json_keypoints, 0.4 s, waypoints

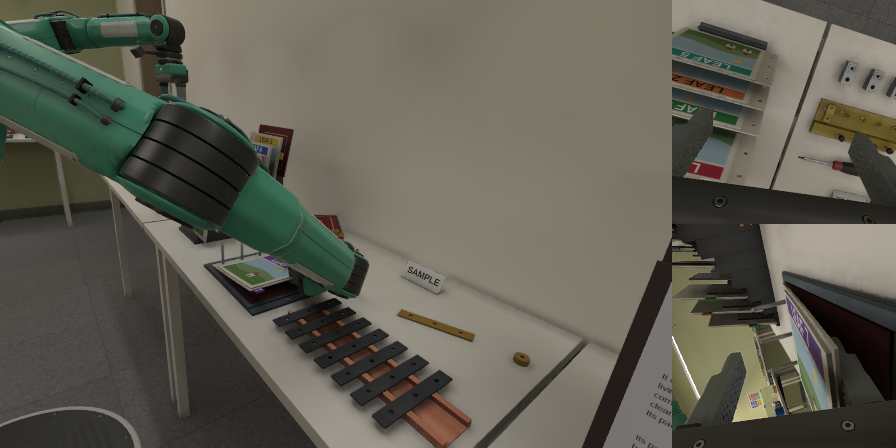R 559 -339 58, 10 96 -25, -3 -24 -97, 64. L 543 197 363, 0 0 -100, 0 100 0, 110. Base. Camera 97 -930 395, 69 66 -31, 71 -71 6
{"right": {"points": [547.2, -455.1, 87.1, 560.9, -329.1, 98.6, 558.1, -349.6, 16.8]}, "left": {"points": [543.5, 196.7, 483.4, 543.3, 261.8, 363.5, 543.3, 131.8, 363.4]}, "base": [0.0, 0.0, 0.000]}

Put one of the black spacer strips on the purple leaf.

{"right": {"points": [544.2, -482.7, 86.9, 557.8, -356.8, 98.3, 555.1, -377.3, 16.5]}, "left": {"points": [543.3, 196.9, 483.5, 543.2, 262.0, 363.5, 543.2, 132.0, 363.4]}, "base": [0.1, 0.1, 0.000]}
